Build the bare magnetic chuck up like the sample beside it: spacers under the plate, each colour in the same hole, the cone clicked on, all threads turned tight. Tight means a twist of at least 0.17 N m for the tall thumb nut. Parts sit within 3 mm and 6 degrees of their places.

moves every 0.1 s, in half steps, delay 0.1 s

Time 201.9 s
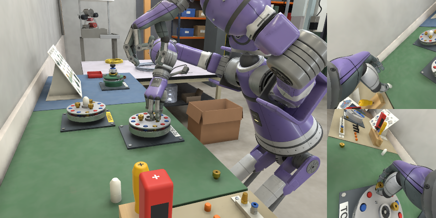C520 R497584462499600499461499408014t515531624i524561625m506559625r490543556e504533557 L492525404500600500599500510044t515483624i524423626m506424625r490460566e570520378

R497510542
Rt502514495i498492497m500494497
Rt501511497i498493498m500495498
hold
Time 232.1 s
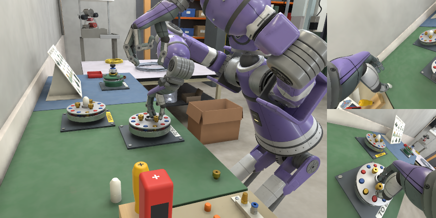C520 R496587469500600500434500575028t515525624i524568625m506569625r490540566e507517522 L492525404500600500599500510044t515483624i524423626m506424625r490460566e570520378

R500500500498394500500
R500500502498394498500
R500500502500394498500e505522607
R500500500500392500500
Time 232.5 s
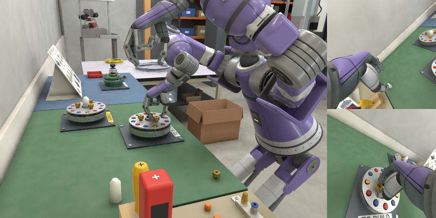C520 R496587469500600500400500496028t515525624i524568625m506569625r490540566e505519541 L492525404500600500599500510044t515483624i524423626m506424625r490460566e570520378

R500500500498398500500
R498500502498436500500
R496500501498476500500
R498500500498496498500
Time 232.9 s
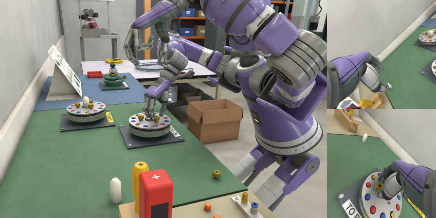C520 R496587469499600500423500436028t515525624i524568625m506569625r490540566e507525560 L492525404500600500599500510044t515483624i524424626m506424625r490460566e570520378

hold
hold
R500506500500502500500i500499501m500497500
R500510500500504500500t500503501i500496501m500495500
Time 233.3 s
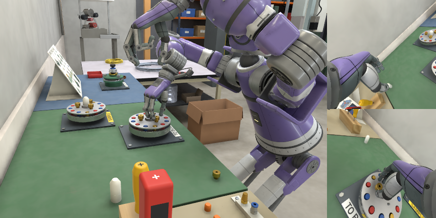C520 R496587469500600500426500432028t515525624i524568625m506569625r490540566e507526561 L492525404500600500599500510044t515483624i524423626m506424625r490460566e570520378

R500508500i500495500m500495500
R500502500500502500500t500504500i500493499m500495499
R500500500500502500500t500505500i500493500m500495500
R500500500500510500500t500505500m500495500e501488492
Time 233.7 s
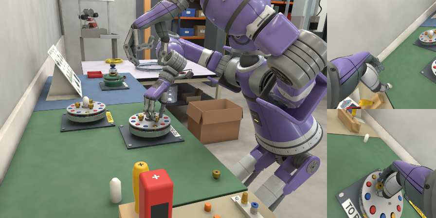C520 R496588469500600500425500434020t515528625i524563626m506563625r490540566e507527560 L492525404500600500599500510044t515483624i524423626m506424625r490460566e570520378

R500500500500548498500t500502500i499500500m501500500e495476457
R500502500502588498500t501504499i499497499m500499499r500500499
R500500498502608500500t502508497i498494497m500497497r500500497
R500500500502612502500t502510497m499494498e494472384
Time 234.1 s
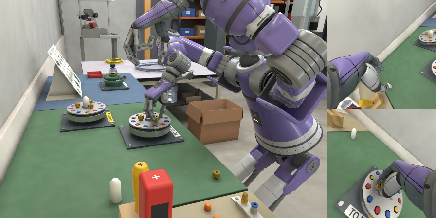C520 R496588469501600500408501462017t514530625i524562626m507562626r490540566e506523552 L492525404500600500599500510044t515483624i524423626m506424625r490460566e570520378

R500500502502612502500t501506498i499497499m499495498r500500497
R500500502502612500500t501507498r500500497
R500500500500608500500t500508498e505502414
R502500500502608500500t500509497i499496498m500495498r500500497
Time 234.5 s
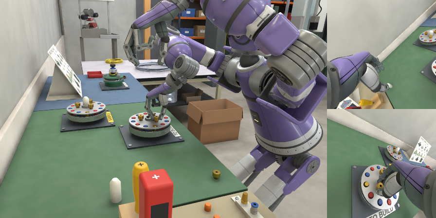C520 R496588469501600500410501543015t516530624i524560625m506561625r490540562e505519529 L492525404501600500599499510044t515483624i524423626m506424625r490460566e570520378

R502500500502610500500r500500497e506510436
R502500500502610500500t500509498e513498447
R502498500500612502500i500496499r500501497
R502498500500610502500
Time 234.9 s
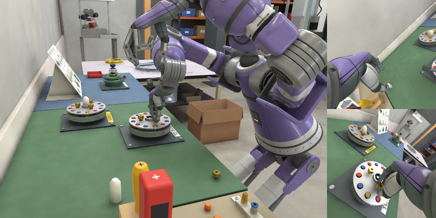C520 R496588469501600500469500595015t515531624i524559625m506561625r490540559e506520515 L492525404501600500599499510044t515483624i524423626m506424625r490460566e570520378

R500500500500608500500e493524493
R500500500500610500500r500501499
R500500500500610500500
R500500500500608500500
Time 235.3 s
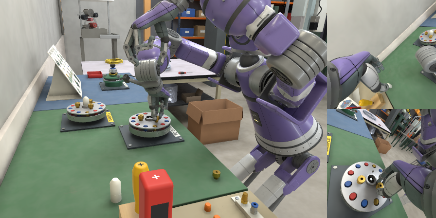C520 R496588469500600500549500587015t514531624i525560625m506561625r490542556e505525513 L492525404501600500599499510044t515483624i524423626m506424625r490460566e570520378

R500498500500608500500
R502500500500610500500
R502500500498608500500
R500498500498610500500e501482591
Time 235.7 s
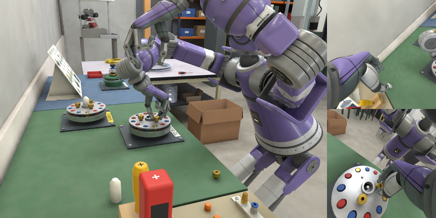C520 R496588469500600500594500534014t515531624i525560625m506561625r490542556e502527523 L492525404500600500599500510044t515483624i524423626m506424625r490460566e570520378

R500498500500608500500
R500500500500608500500e514484598
R500500500498610500500t504508498i498496499r500501500e515504607
R500500500498612500500e520508601
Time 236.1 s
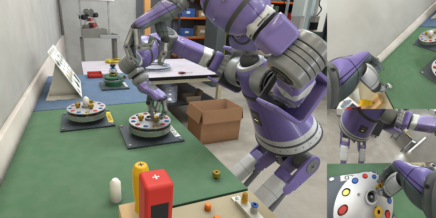C520 R496588469499600501584501446014t513531624i525560625m506561625r490542556e504523543 L492525404500600500599500510044t515483624i524423626m506424625r490460566e570520378

R500500500500610500500e526496584
R500500498498600500500
R500500498496566500500
R500498500498528500500
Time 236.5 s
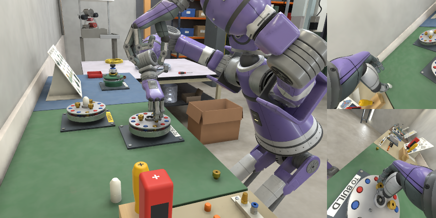C520 R496588469500600501529501404014t513531624i524560625m506561625r490543556e509520560 L492525404500600500599500510044t515483624i524423626m506424625r490460566e571520378

hold
R498500500500500500500t505509498
hold
Rt504507498i499497499m500496498
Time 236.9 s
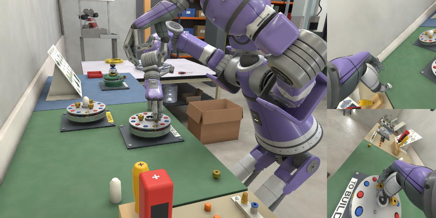C520 R496588469500600500509500400014t513531624i524560625m506561625r490543556e511517560 L492525404500600500599499510044t515483624i524423626m506424625r490460566e570520378

R500498498500496500500t501503500i500499500m500499500
R500496498500488500500t500499500i500501500m500501500e492520503
R498494500500478500500t500499500e484538502
R500492500500466500500t500499500i500502500m500502500
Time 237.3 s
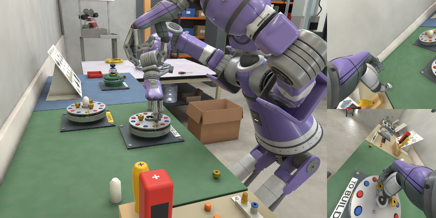C520 R496588469500600500513500401016t513529625i524560626m506561625r490543556e510519561 L492525404500600500599500510044t515483624i524423626m506424625r490460566e570520378

R500496500500438500500t500498500i500502500m500503500
R500500500502408500500t500495500i500506500m500505500r500499501
R498502500500392500500t501497500i500506500r500498505
R500500498500390498500m500503500r500499505
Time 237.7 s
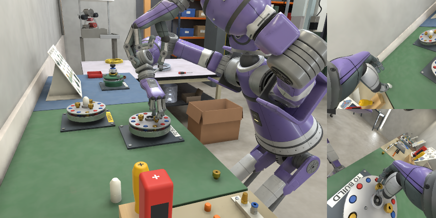C520 R496587469500600500556500417022t513527624i524564626m506565625r490543556e504529556 L492525404500600500599500510044t515483624i524424626m506424625r490460566e570520378

R502500498500388498500r500499505
R500500498500392500500t501500500r500499505e491502398
R500502500502392502500r500499505
R500500500502390502500
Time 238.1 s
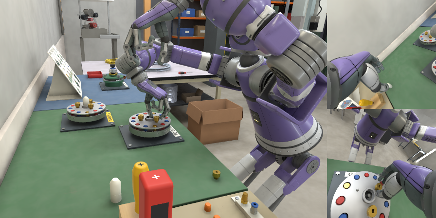C520 R496587469501600499599499484028t514525624i524568626m506568625r490541563e499534536 L492525404500600500599500510044t515483624i524423626m506424625r490460566e570520378

R500500500502390500500e509496414
R500500498502390502500e519468426
R500500498501390504500e528446439
R500500500502396502500e528448457
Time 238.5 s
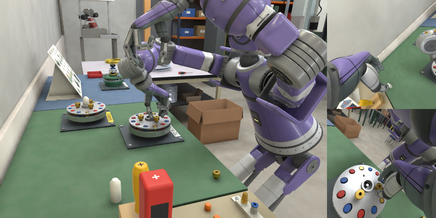C520 R496587469501600499579500561028t515525624i524568626m506568625r490541566e501532519 L492525404501600500599499510044t515483624i524423626m506424625r490460566e570520378

R500500502502430500500
R500500502502474500500
hold
hold
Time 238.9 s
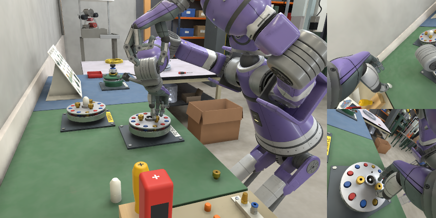C520 R496587469501600500539500592028t515525624i524568626m506568625r490541566e505525513 L492525404500600500599500510044t515483624i524423626m506424625r490460566e570520378

R502510498t500503500i499497500m500498500
R502520498500502502500t500505500i499494500m500496500
R500516500500504500500t500505500i500494500m500496500
Rt500505500i500494500m500496500
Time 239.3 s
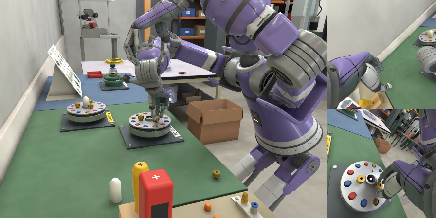C520 R496589469500600500540500592023t515528624i524565626m506566625r490541566e505526513 L492525404500600500599500510044t515483624i524423626m506424625r490460566e570520378

R500500500500502500500t500502500i500498500m500496500
R500500500500506500500t500499499m500496500
R500500500500518500500i500500499m500495500
R500500500500528500500t501507498i499495498m500498499e500498504
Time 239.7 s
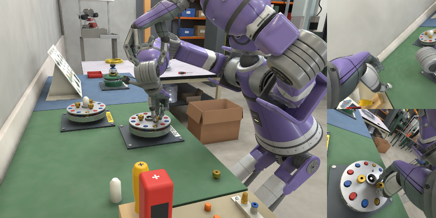C520 R496589469500600500543500590018t515530625i524562626m506562625r490541566e504527513 L492525404500600500599500510044t515483624i524423626m506424625r490460566e570520378

R498500500500534500500t502519495i499489497m500494497r500500498
R498500500500536500500t503524492i498487496m500491495r500500497
R500500500500536500500t503522493
R500500500500534500500r500500497
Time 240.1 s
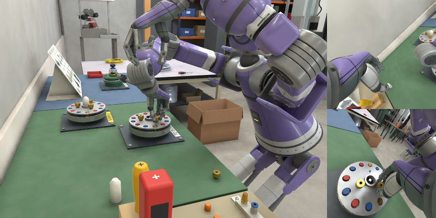C520 R496590469500600500563500578014t513532624i525561626m506560625r490541564e504527514 L492525404500600500599500510044t515483624i524423626m506424625r490460566e570520378

R500500500500534500500t506521493r500500497
R500500500500536500500t507522492i497488495m499490495
R500500502500536500500t509525490i497486495m499488494r500500497
R500500502500536500500t510528489i497485495m499487494
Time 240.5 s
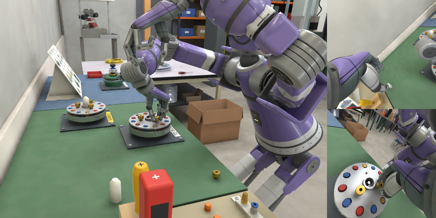C520 R496590469500600500581500559013t511532624i524560625m507560625r490541561e503528517 L492525404500600500599500510044t515483624i524423626m506424625r490460566e570520378

R500500500500536500500t511530488i497484494m499486493r500501497
R500500500500536500500
R500500502500536500500r500501498e499492522
R500500502498536500500
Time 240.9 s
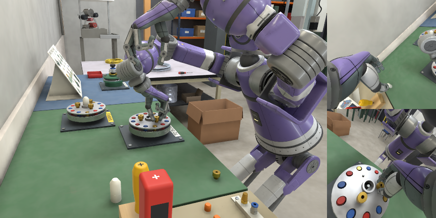C520 R496590469500600500593500536012t510533624i524559625m507560625r490541558e502529521 L492525404500600500599500510044t515483624i524423626m506424625r490460566e570520378

R500500502498536500500t513530487r500501499
R500500502500536500500
R500500500500536500500
R500500502500536500500t515530487
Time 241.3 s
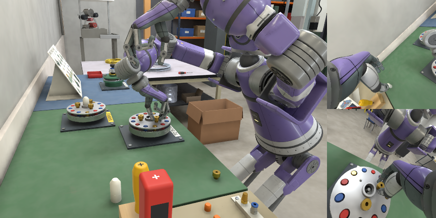C520 R496590469500600500599500513012t509533624i524559625m507560625r490542556e502527526 L492525404500600500599500510044t515483624i524423626m506424625r490460566e570520378

R502500502500536500500
R502500502500534500500t517530487
R500500502500522500500
hold
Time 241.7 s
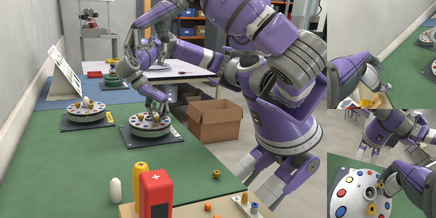C520 R496590469500600500599500484012t508533623i524558625m507560625r490543556e502527533 L492525404500600500599500510044t515483624i524423626m506424625r490460566e570520378

Rt518531486m499487494
hold
Rt514524491i497488495m499491496
R502500502500496500500t505508498i499496499m500497499
R502500502500488500500t500499500i500501500m500501500
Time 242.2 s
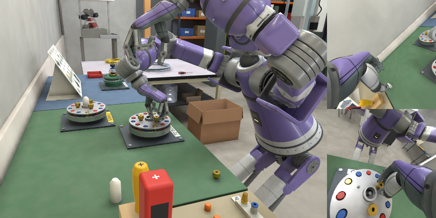C520 R496590469500600500598500481011t509533623i525559625m506559624r490543556e502526533 L492525404501600500599499510044t515483624i524424626m506424625r490460566e570520378

R500500502500476500500t500498500
R500500502500462500500t501498500i500502500m500502500
R500500502500434500500t501498500i500502500m500502500
R500500500500408500500t502495500i500506500m501505500r500499501e507504430
